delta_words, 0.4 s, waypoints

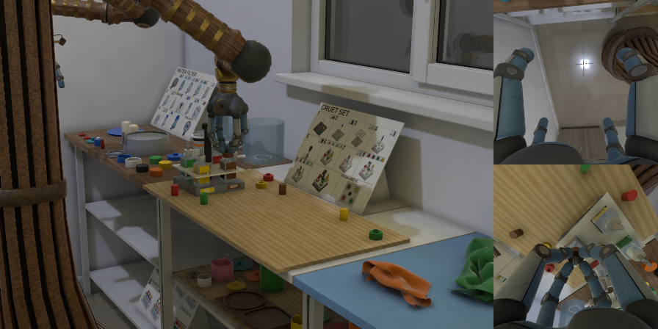R -62 548 2329, 0 100 0, -49 0 87, 24, tips 0 -21 179, 22 -1 179, 2 22 179, -22 2 178. L -772 389 2687, 0 100 0, 94 0 -33, 195, tips 0 110 179, 110 0 179, 0 -110 179, -110 0 179. Base. Camera 698, 0 25 97, 100 0 0

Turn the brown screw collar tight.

R up 4 near 1 cw 16 open 1t500499500i500500500m498500501r501496501 L away 1 cw 1 B500500500
